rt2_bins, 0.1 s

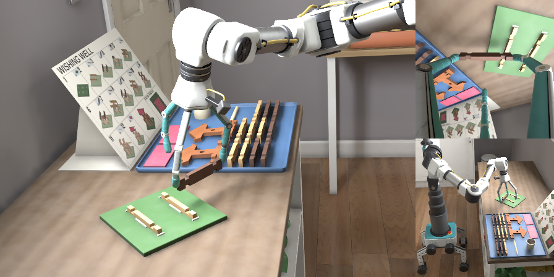R 599 -207 883, 21 -15 -97, 89 44 12, 129, tips 0 -74 200, 65 41 200, -53 31 201. Base. Camera 310 850 1383, 21 -90 -38, -98 -18 -10

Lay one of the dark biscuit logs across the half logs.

0 134 144 127 128 127 120 89 128 128 128 128 128 128 128 128 128 128 128 128
